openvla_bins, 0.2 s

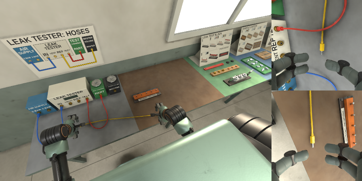R 150 151 699, -11 18 98, -12 -98 17, 28, tips 0 -23 130, 12 22 131, -12 22 130. L -366 214 652, -18 15 97, 22 97 -11, 28, tips 0 23 130, 12 -22 131, -12 -22 131. Base. Camera 755, 0 -61 -79

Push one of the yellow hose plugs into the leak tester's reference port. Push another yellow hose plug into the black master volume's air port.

128 128 128 128 128 128 55 128 128 128 128 128 128 128 128 128 128 128 128 128 128 128 56 128 128 128 128 128 128 128 128 128 128 128 128
